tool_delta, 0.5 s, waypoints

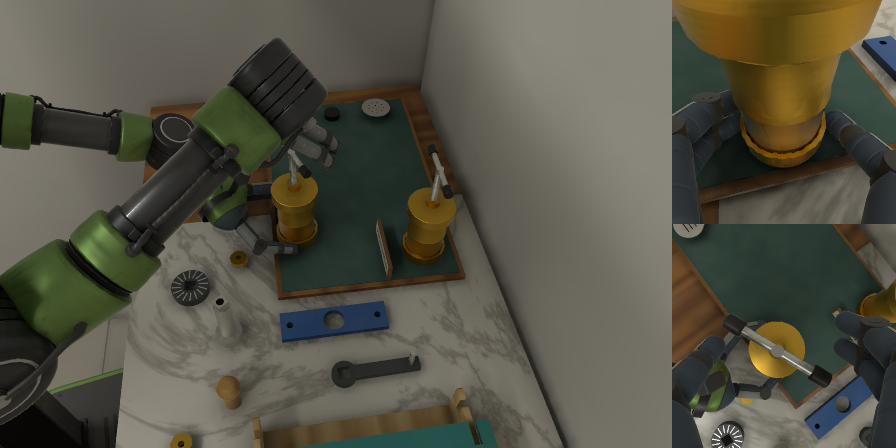R -50 515 556, 30 84 45, 91 -10 -41, 87, tips 0 -56 146, 12 47 147, -12 48 147. L -63 686 554, 91 42 -7, -12 10 -99, 63, tips 0 41 146, 12 -37 147, -12 -41 147. Base. Camera 720, 1 78 63, 100 -1 0

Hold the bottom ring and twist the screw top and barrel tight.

R498495500499501504478t500509500i500495500m500494500 L500500500500500500481t500465490i500528493m500529494 B500500500
